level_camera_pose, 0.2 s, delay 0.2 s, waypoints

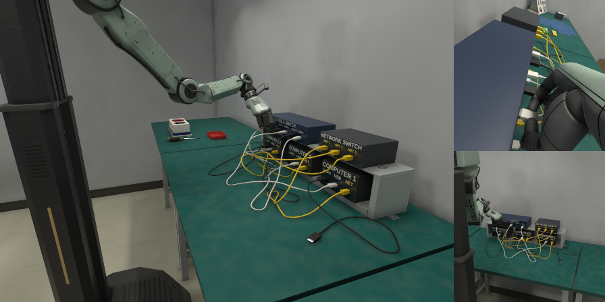R 192 263 1155, 33 95 1, 16 -4 -99, 0, tips 19 43 127, 25 70 130, 8 54 76, -14 52 68. Base. Camera 1211, -1 30 95, 100 2 0
R548566539533595501516496401000t500500500i500500500m500500500r500500500 B500500500

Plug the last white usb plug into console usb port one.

R549565539533594502516496401000t508525485i505476484m500499501
